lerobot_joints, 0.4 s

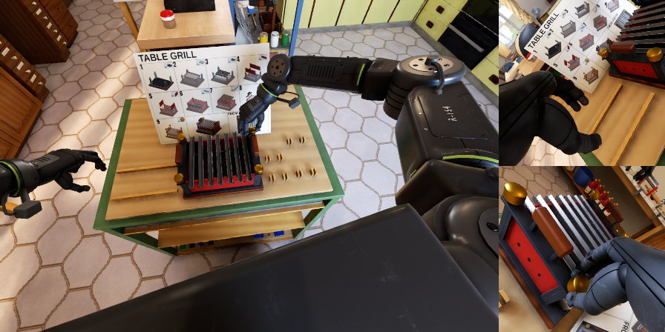R joints 80 44 -99 80 124 -60 -78, 519 -159 128, 0 1 -100, -17 99 1, 17, tips 12 23 104, 20 52 105, 5 54 105, -8 34 50, -17 33 46. L joints 101 86 -113 130 73 -38 15, 433 258 214, 9 -6 -99, -81 58 -10, 40, tips 13 -13 104, 20 -66 105, 5 -66 105, -9 -34 55, -18 -32 50. Torso joints 734. Base. Head -18 59. Camera 118 -20 628, 48 -16 -86, -31 -95 0
{"right_j1.pos": 80.4, "right_j2.pos": 43.8, "right_j3.pos": -98.8, "right_j4.pos": 80.3, "right_j5.pos": 123.8, "right_j6.pos": -60.0, "right_j7.pos": -77.7, "right_grip.pos": 21, "right_thumb_x.pos": 12.3, "right_thumb_y.pos": 22.9, "right_thumb_z.pos": 104.2, "right_index_x.pos": 20.3, "right_index_y.pos": 52.1, "right_index_z.pos": 105.4, "right_middle_x.pos": 5.0, "right_middle_y.pos": 53.5, "right_middle_z.pos": 105.3, "right_ring_x.pos": -7.9, "right_ring_y.pos": 33.7, "right_ring_z.pos": 50.5, "right_little_x.pos": -17.5, "right_little_y.pos": 32.7, "right_little_z.pos": 45.5, "left_j1.pos": 101.1, "left_j2.pos": 86.1, "left_j3.pos": -112.9, "left_j4.pos": 130.0, "left_j5.pos": 72.7, "left_j6.pos": -38.1, "left_j7.pos": 14.6, "left_grip.pos": 50, "left_thumb_x.pos": 12.5, "left_thumb_y.pos": -13.2, "left_thumb_z.pos": 104.1, "left_index_x.pos": 20.0, "left_index_y.pos": -65.8, "left_index_z.pos": 105.4, "left_middle_x.pos": 4.9, "left_middle_y.pos": -66.3, "left_middle_z.pos": 104.8, "left_ring_x.pos": -8.7, "left_ring_y.pos": -33.7, "left_ring_z.pos": 55.2, "left_little_x.pos": -18.3, "left_little_y.pos": -32.4, "left_little_z.pos": 50.5, "t1.pos": 733.8, "forward.pos": 0.0, "left.pos": 0.0, "turn_left.pos": 0.0, "pan.pos": -17.9, "tilt.pos": 59.3}

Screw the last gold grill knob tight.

{"right_j1.pos": 82.0, "right_j2.pos": 47.2, "right_j3.pos": -101.6, "right_j4.pos": 86.5, "right_j5.pos": 120.5, "right_j6.pos": -50.2, "right_j7.pos": -64.3, "right_grip.pos": 3, "right_thumb_x.pos": 14.5, "right_thumb_y.pos": 45.1, "right_thumb_z.pos": 96.3, "right_index_x.pos": 18.2, "right_index_y.pos": 41.3, "right_index_z.pos": 101.5, "right_middle_x.pos": 4.9, "right_middle_y.pos": 42.1, "right_middle_z.pos": 100.4, "right_ring_x.pos": -8.9, "right_ring_y.pos": 34.7, "right_ring_z.pos": 47.5, "right_little_x.pos": -17.5, "right_little_y.pos": 33.7, "right_little_z.pos": 43.7, "left_j1.pos": 101.1, "left_j2.pos": 86.0, "left_j3.pos": -113.0, "left_j4.pos": 130.0, "left_j5.pos": 72.7, "left_j6.pos": -38.1, "left_j7.pos": 14.6, "left_grip.pos": 50, "left_thumb_x.pos": 12.4, "left_thumb_y.pos": -13.1, "left_thumb_z.pos": 104.1, "left_index_x.pos": 20.0, "left_index_y.pos": -65.6, "left_index_z.pos": 105.4, "left_middle_x.pos": 4.9, "left_middle_y.pos": -66.2, "left_middle_z.pos": 104.8, "left_ring_x.pos": -8.7, "left_ring_y.pos": -33.7, "left_ring_z.pos": 55.2, "left_little_x.pos": -18.1, "left_little_y.pos": -32.9, "left_little_z.pos": 50.1, "t1.pos": 734.2, "forward.pos": 0.0, "left.pos": 0.1, "turn_left.pos": 0.0, "pan.pos": -17.9, "tilt.pos": 59.3}
